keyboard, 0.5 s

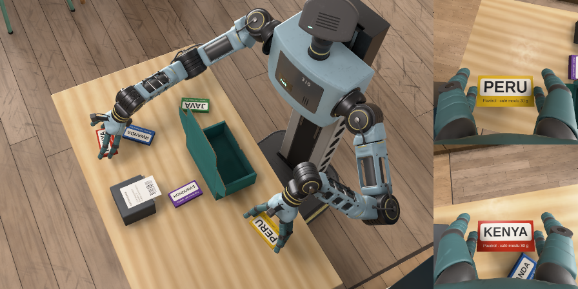R -332 1471 858, -52 84 -16, -30 0 95, 112, tips 19 -66 131, 19 66 131, -19 59 134, -19 -59 134. L 193 1381 513, -42 84 -35, -63 0 78, 112, tips 19 66 131, 19 -66 131, -19 -59 133, -19 59 134. Base. Camera 1567, 3 87 50, 100 -4 0

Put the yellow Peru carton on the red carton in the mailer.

R> d2 r2 w3 L> d2 r2 w3 B -88 18 -9.6
